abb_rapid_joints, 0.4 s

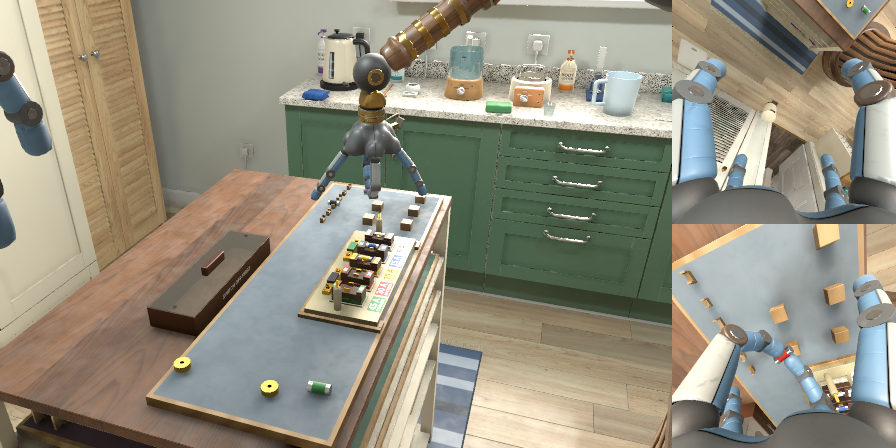R joints 58 85 -125 92 82 -55 -86, 644 -424 77, 0 0 -100, -57 82 0, 8, tips 0 -13 163, 122 0 174, 0 14 162, -129 0 171. L joints -19 101 81 112 -104 -94 -5, 522 552 511, 0 0 -100, 0 -100 0, 195, tips 0 110 179, 110 0 179, 0 -110 179, -110 0 179. Torso joints 566. Base. Camera 92 719 664, 44 -77 -46, -87 -48 -2
T_ROB_R: MoveAbsJ [57.5,85.1,-125.0,91.8,82.4,-55.2,-86.3], vmax, fine, tool0;
T_ROB_R: g_MoveTo 8.0;
T_ROB_R: Set_thumb [0.0,-13.1,162.7];
T_ROB_R: Set_index [121.9,0.4,174.4];
T_ROB_R: Set_middle [-0.1,14.5,162.5];
T_ROB_R: Set_ring [-129.2,-0.3,170.8];
T_ROB_L: MoveAbsJ [-18.6,101.2,81.1,111.8,-103.6,-93.9,-4.6], vmax, fine, tool0;
T_ROB_L: g_MoveTo 195.4;
T_ROB_L: Set_thumb [0.0,109.7,178.8];
T_ROB_L: Set_index [109.8,0.0,178.8];
T_ROB_L: Set_middle [0.0,-109.8,178.8];
T_ROB_L: Set_ring [-109.8,0.0,178.8];
Set_torso [566.3];
Set_base [0.0,0.0,0.0];

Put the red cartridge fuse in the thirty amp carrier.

T_ROB_R: MoveAbsJ [53.6,84.1,-125.3,102.7,74.3,-57.5,-59.5], vmax, fine, tool0;
T_ROB_R: g_MoveTo 0.0;
T_ROB_R: Set_thumb [0.0,-11.1,160.9];
T_ROB_R: Set_index [121.5,0.4,174.6];
T_ROB_R: Set_middle [-0.1,11.2,159.7];
T_ROB_R: Set_ring [-129.1,-0.2,170.9];
T_ROB_L: MoveAbsJ [-18.6,101.2,81.1,111.9,-103.6,-93.8,-4.6], vmax, fine, tool0;
Set_base [0.0,0.1,0.0];
